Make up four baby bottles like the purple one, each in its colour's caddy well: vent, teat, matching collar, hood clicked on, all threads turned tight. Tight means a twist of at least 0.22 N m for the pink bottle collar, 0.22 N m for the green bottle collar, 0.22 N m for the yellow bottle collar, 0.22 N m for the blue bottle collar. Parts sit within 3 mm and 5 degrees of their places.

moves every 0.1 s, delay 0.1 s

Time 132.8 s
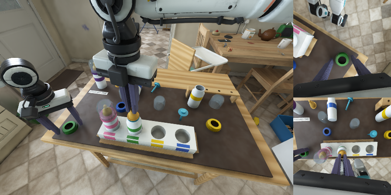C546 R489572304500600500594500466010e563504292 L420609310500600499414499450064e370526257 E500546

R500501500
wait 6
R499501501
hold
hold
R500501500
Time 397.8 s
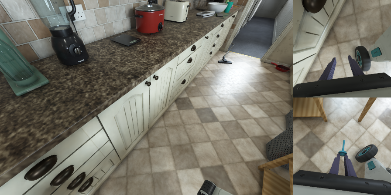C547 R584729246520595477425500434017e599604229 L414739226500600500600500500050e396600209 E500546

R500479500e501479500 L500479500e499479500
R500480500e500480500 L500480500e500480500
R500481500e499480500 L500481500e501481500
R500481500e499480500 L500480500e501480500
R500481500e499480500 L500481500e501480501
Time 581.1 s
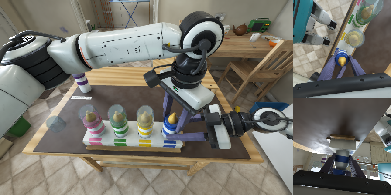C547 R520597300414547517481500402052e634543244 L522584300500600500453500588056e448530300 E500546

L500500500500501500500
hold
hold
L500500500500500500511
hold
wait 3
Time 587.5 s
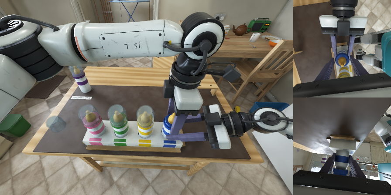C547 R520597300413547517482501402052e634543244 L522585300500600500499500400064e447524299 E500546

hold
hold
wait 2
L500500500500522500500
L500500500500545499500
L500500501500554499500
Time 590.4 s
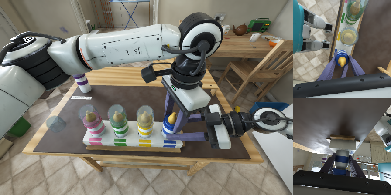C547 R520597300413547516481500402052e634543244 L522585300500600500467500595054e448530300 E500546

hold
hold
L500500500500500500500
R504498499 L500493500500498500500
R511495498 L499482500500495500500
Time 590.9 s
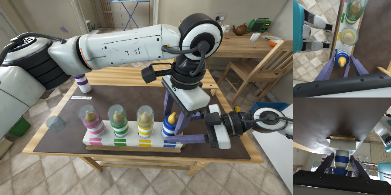C547 R520597300413547516482500402066e634543244 L522585300500600500467500595066e448530300 E500546

R518489497503498496500 L494469500500491500500e495475497
R525484496508495490500 L486457501500487500500e487464495
R526481501512490484500 L474455503500485500500e477462493
R523480512515485478500 L461462504500485500500e464467491
R520479521516482475500 L452473505500486500503e455479491
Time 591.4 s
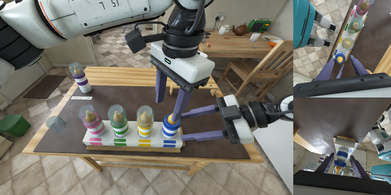C546 R531589300421560514494516401066e636539236 L513566301500600500448500586066e442517298 E500546

R519479524515481474500 L447483506499486500500e450485489
R520479524514479474500 L444492505499485501500e447488485
R521479524512477475500 L443498505500485501500e448496483
R521478524510475475500 L443502506500485501500e450504482
R521478525508474475500 L443504506499485501500
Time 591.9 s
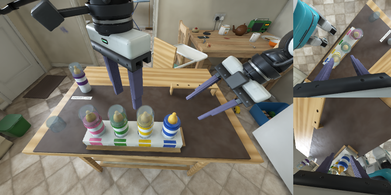C547 R543578312452587508543532415066e631531254 L484559304501600501427500568069e414509291 E500546

R520478524506473476500 L443505506499486500500
R520479522504473476500 L443506506499486500500
R518481519502474478500 L443506505500485501503
R514486514500477481500e472479524 L443506505500485501500e464510469
R509491509499483486500 L443506506500486501500
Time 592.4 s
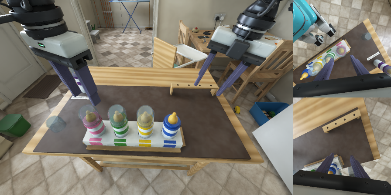C547 R554566323489599501586510450066e616519273 L453562307501600500411501545069e389516278 E500546

R504496505500492492500 L444506506500486501500
L444509506500485501500
R501500500500499500500 L445512505499485501500
L448519505500485501500
R500500500500500500500 L453529505500485501500
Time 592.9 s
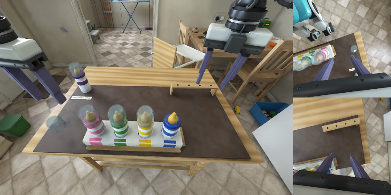C547 R555565325499600500592501461066e611515277 L423567310501600500402501519072e373524261 E500546

L462538504500485501503
L473543503500486501500e491511481
L485541501500487501500
L493532500501488501500
L497521500501491500500
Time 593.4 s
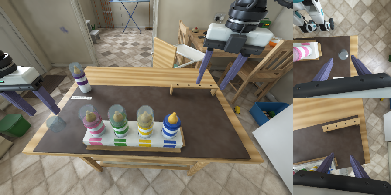C547 R555565325499600500592501461066e611515277 L407588312500600499400500492075e367531250 E500546

L499510501
L501503501500499500500
L501500500
hold
hold
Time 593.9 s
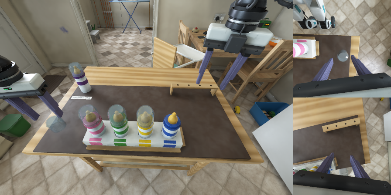C547 R555565325499600500592501461066e611515277 L407592312500600500401500486075e366533249 E500546

hold
L499510500
L498521500
L498528500
L499529500500501500500
L499524500
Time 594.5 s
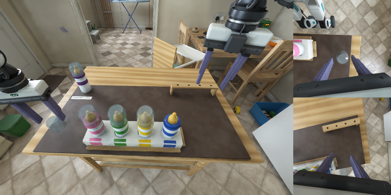C547 R555565325499600500592501461066e611515277 L406601312500600500401500486075e366535248 E500546

L500517500500500500465
L500509500
L500504500
hold
hold
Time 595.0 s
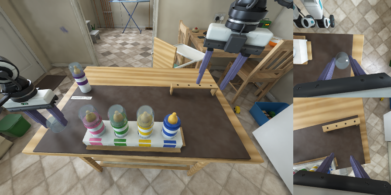C547 R555565325499600500592501461066e611515277 L406608312500600500401500487056e366536249 E500546

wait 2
L500488500
L500473500
L500456500
L501445500
L506440500e504482508
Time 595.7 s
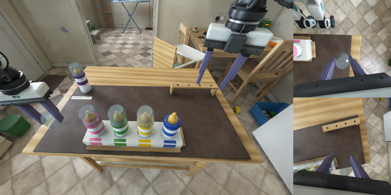C547 R555565325499600500592501461066e611515277 L406597312500600500401500486056e366534248 E500546

L514442499
R500500500 L527448497
L539456496
L548465496
L554474495
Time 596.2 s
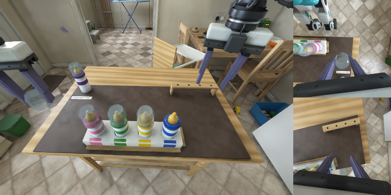C547 R555565325499600500592500461066e611515277 L420565311500600500401500486056e373522260 E500546

L558482494e524474527
L560488494e527471525
L561492494e531476527
L562495494e535481528
L562496495e539483528
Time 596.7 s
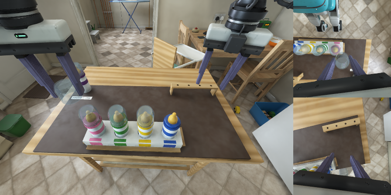C547 R555565325499600500592500461066e611515277 L448558307499600500401499486056e385511273 E500546

L561497495e543484526
L562497495e546485523
L562497495
L562496494
L562497494
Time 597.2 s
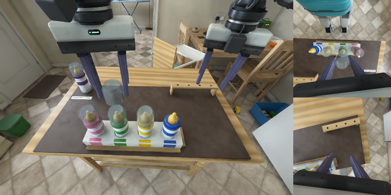C547 R555565325500600500592500461066e611515277 L485555304499600499401499486056e416501288 E500546

L561500494e554491509
L560505495e553494505
L554515496501500499500
L545524497
L529528498
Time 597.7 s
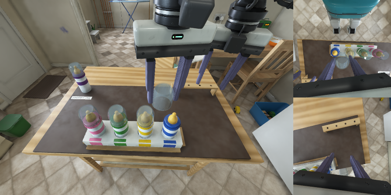C547 R555565325499600500592500461066e611515277 L513558300499600500401499486056e440499291 E500546

L514526500
L504516501
L500506501
hold
L500501500
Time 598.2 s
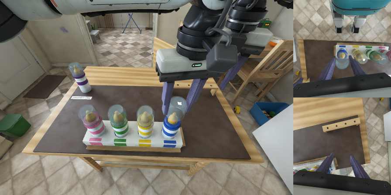C547 R555565325499600500592501461066e611515277 L522568300500600500401500486056e447504293 E500546

hold
hold
hold
L500514500
L500526500
L500526500
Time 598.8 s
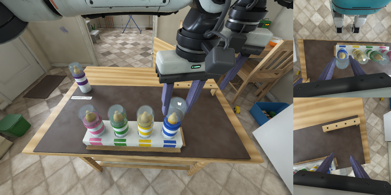C546 R555565325499600500592501461066e611515277 L522572300500600500401500486056e447506294 E500546

L500517500
L500508500
L500503500
hold
hold
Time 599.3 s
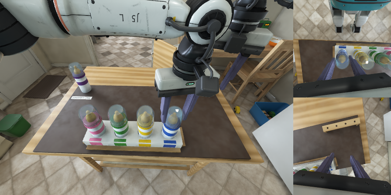C547 R555565325499600500592501461066e611515277 L522579300500600500401500486056e447509295 E500546

L500504500
L500508500
L500511500
L500513500
L500513501
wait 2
L500507500
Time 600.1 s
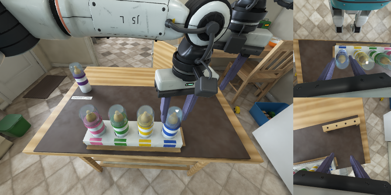C546 R555565325499600500592501461066e611515278 L522579300500600500401500486056e447509296 E500546

L499502500500500500514
L499501501
hold
L500501500
L500498500
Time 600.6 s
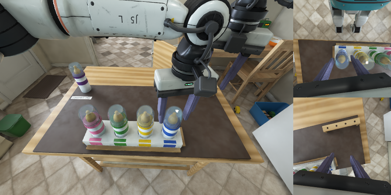C547 R555565325499600500592501461066e611515277 L522579300500600500401500486070e446509295 E500546

L500487500e501490496
L500474500
L500458500
L496447500
L481449500
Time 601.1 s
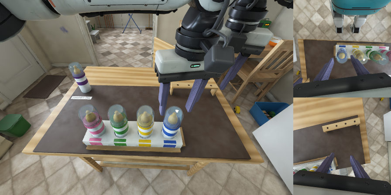C547 R555565325499600500592501461066e611515277 L521565300500600500401500486070e446504293 E500546

L464460500
L450476500
L442489500e447497493
L439498500e444503491
L439502499e445508489
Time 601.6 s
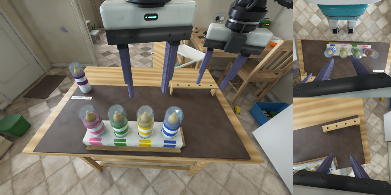C547 R555565325499600500592501461066e611515277 L498550300501600501401501486070e428497289 E500546

L442504500e449511486
L446503500
L457503500
L469502500
L483502500
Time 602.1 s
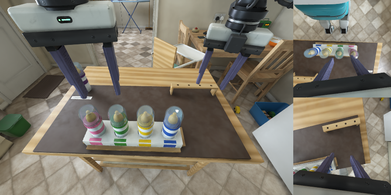C547 R555565325499600500592501461066e611515277 L471551300501600500401501486070e401503281 E500546

L494501500
L499500500
hold
hold
hold
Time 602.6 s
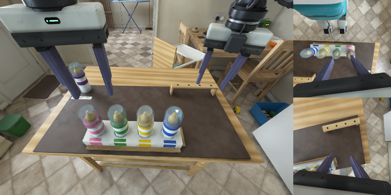C547 R555565325499600500592501461066e611515277 L468551300500600500401500486070e398504280 E500546

hold
hold
hold
hold
hold
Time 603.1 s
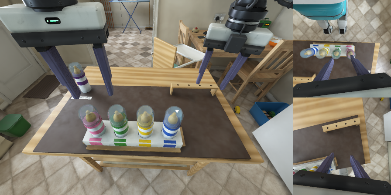C547 R555565325499600500592501461066e611515277 L468551300500600500401500486070e398504280 E500546

done
